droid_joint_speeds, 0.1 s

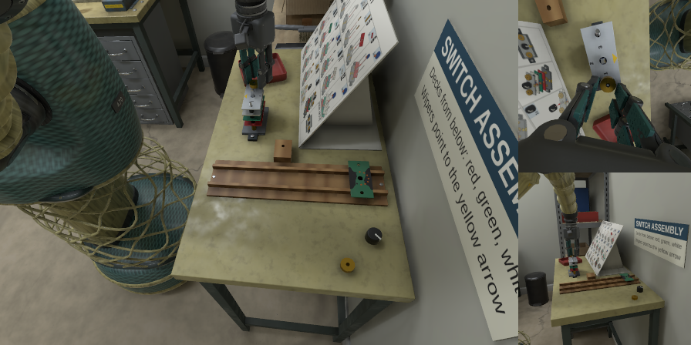R joints 131 21 63 117 -58 -67 21, 561 56 106, 0 0 -100, -86 51 0, 29. Torso joints 426. Camera 643 -550 521, -11 59 -80, 99 7 -8

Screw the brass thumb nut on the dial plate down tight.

[-0.30, 0.07, 0.33, 0.01, -0.17, -0.31, -1.89, 0.74, 0.004]
